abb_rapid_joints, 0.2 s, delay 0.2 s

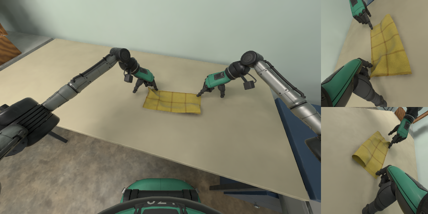R joints 51 45 -37 82 81 -80 -63, 546 -249 800, 4 -12 -99, 16 98 -12, 71, tips 15 -12 123, 15 104 124, 6 43 74, -10 40 66, -22 39 60. L joints 65 27 -57 75 73 -70 -41, 584 79 799, 3 15 -99, -26 96 14, 72, tips 15 12 123, 15 -108 123, 6 -44 74, -10 -41 65, -21 -40 59. Torso joints 214. Base. Head 0 45. Camera 148 0 1253, 58 0 -81, 0 -100 0
T_ROB_R: MoveAbsJ [50.6,44.7,-37.2,81.8,81.1,-80.2,-63.4], vmax, fine, tool0;
T_ROB_R: g_MoveTo 70.6;
T_ROB_R: Set_thumb [14.6,-12.1,122.6];
T_ROB_R: Set_index [15.3,103.7,124.3];
T_ROB_R: Set_middle [6.4,43.4,74.3];
T_ROB_R: Set_ring [-10.0,40.4,65.7];
T_ROB_R: Set_little [-21.6,38.8,59.8];
T_ROB_L: MoveAbsJ [65.4,27.1,-57.5,74.6,72.8,-70.5,-41.2], vmax, fine, tool0;
T_ROB_L: g_MoveTo 72.5;
T_ROB_L: Set_thumb [14.6,11.9,123.1];
T_ROB_L: Set_index [15.1,-107.6,122.9];
T_ROB_L: Set_middle [6.4,-43.6,74.1];
T_ROB_L: Set_ring [-9.7,-40.7,65.5];
T_ROB_L: Set_little [-21.0,-39.6,59.4];
Set_torso [214.4];
Set_base [0.0,0.0,0.0];
Set_head [0.1,45.0];

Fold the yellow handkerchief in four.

T_ROB_R: MoveAbsJ [50.6,44.8,-37.2,81.6,81.1,-80.3,-63.6], vmax, fine, tool0;
T_ROB_R: g_MoveTo 72.2;
T_ROB_R: Set_thumb [14.7,-12.2,122.5];
T_ROB_R: Set_index [15.3,106.8,123.6];
T_ROB_R: Set_middle [6.4,43.3,74.2];
T_ROB_R: Set_ring [-10.1,40.4,65.6];
T_ROB_R: Set_little [-21.4,38.8,59.9];
T_ROB_L: MoveAbsJ [65.5,26.8,-57.7,74.3,72.6,-70.6,-41.2], vmax, fine, tool0;
T_ROB_L: g_MoveTo 72.2;
T_ROB_L: Set_thumb [14.6,12.0,123.6];
T_ROB_L: Set_index [16.3,-110.9,121.1];
T_ROB_L: Set_middle [6.4,-43.6,73.9];
T_ROB_L: Set_ring [-9.7,-40.7,65.0];
T_ROB_L: Set_little [-20.7,-39.5,59.4];
Set_base [0.1,-0.1,0.0];
